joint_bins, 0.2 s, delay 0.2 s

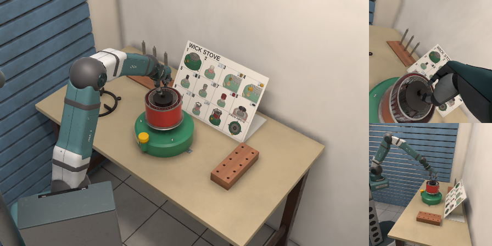R joints 40 23 103 15 0, 524 -375 269, 3 -3 -100, 76 -65 4, 15, tips 15 25 125, 15 68 126, 7 43 74. Torso joints 667. Base. Camera -827 -122 1427, 69 -17 -70, -24 -97 0

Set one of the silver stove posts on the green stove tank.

137 143 102 138 128 41 128 128 128 128 128 128 128 128 128 128 128 128 128
